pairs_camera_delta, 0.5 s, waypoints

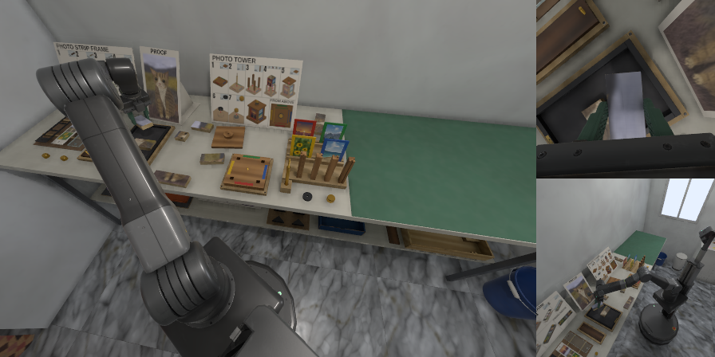R -563 -263 869, -27 50 83, 63 -56 54, 48. Camera 647, 0 -59 -81

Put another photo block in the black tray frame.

position x=-30 y=-6 z=+43 rotation rx=+6.9 ry=-18.3 rz=-22.4 grip=-10
